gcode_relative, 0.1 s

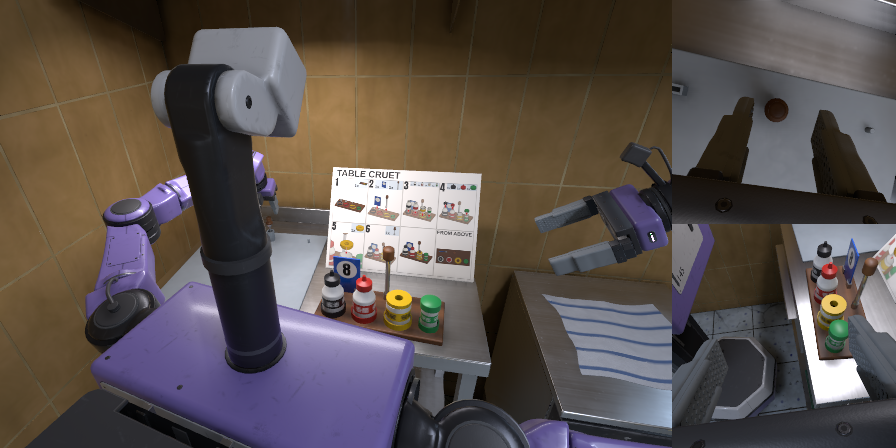R 378 -321 341, -7 84 -53, 98 15 11, 94. L 689 411 133, 45 12 -89, 25 -97 0, 46. Base. Camera -185 -207 648, 80 35 -48, 38 -92 -3

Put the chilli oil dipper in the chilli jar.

G4 P0
